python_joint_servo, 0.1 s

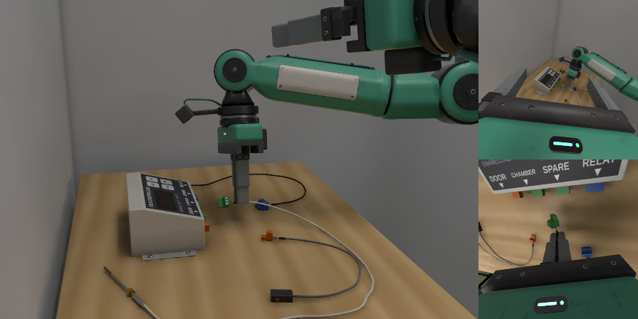R joints 15 -8 20 86 2 -101 -21, 547 -259 897, 1 26 -96, 8 -96 -26, 3. L joints 5 2 -2 116 70 -75 126, 532 54 1189, 36 -91 -18, -93 -37 0, 110. Torso joints 892. Camera 742 556 1225, -22 -93 -30, -97 23 1
right.servo_j([0.259, -0.146, 0.342, 1.496, 0.040, -1.762, -0.367])
right.gripper.move(0.003)
left.servo_j([0.090, 0.032, -0.037, 2.019, 1.224, -1.305, 2.198])
left.gripper.move(0.110)
torso.move(0.892)

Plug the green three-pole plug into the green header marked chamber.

right.servo_j([0.324, -0.139, 0.480, 1.381, 0.237, -1.824, -0.420])
right.gripper.move(0.000)
